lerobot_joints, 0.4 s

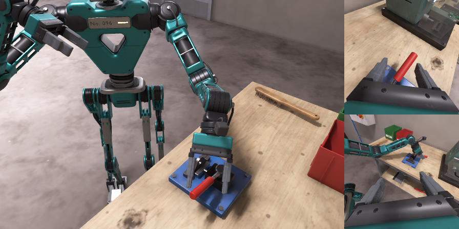R joints 62 33 -20 128 -90 88 -9, 373 -60 312, 29 80 -52, 95 -16 27, 94. L joints 52 21 -14 67 36 -66 169, 711 274 92, 73 -21 -65, -27 -96 0, 74. Torso joints 214. Camera 1088 166 623, -78 5 -63, 7 100 -1
{"right_j1.pos": 61.6, "right_j2.pos": 33.5, "right_j3.pos": -20.1, "right_j4.pos": 128.1, "right_j5.pos": -89.7, "right_j6.pos": 88.3, "right_j7.pos": -9.3, "right_grip.pos": 100, "left_j1.pos": 51.6, "left_j2.pos": 21.1, "left_j3.pos": -14.4, "left_j4.pos": 67.1, "left_j5.pos": 36.2, "left_j6.pos": -66.4, "left_j7.pos": 169.0, "left_grip.pos": 79, "t1.pos": 214.0}

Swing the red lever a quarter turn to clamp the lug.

{"right_j1.pos": 61.7, "right_j2.pos": 33.4, "right_j3.pos": -20.2, "right_j4.pos": 128.0, "right_j5.pos": -89.7, "right_j6.pos": 88.3, "right_j7.pos": -9.3, "right_grip.pos": 100, "left_j1.pos": 54.6, "left_j2.pos": 17.8, "left_j3.pos": -10.2, "left_j4.pos": 60.1, "left_j5.pos": 29.7, "left_j6.pos": -64.5, "left_j7.pos": 168.7, "left_grip.pos": 79, "t1.pos": 213.7}
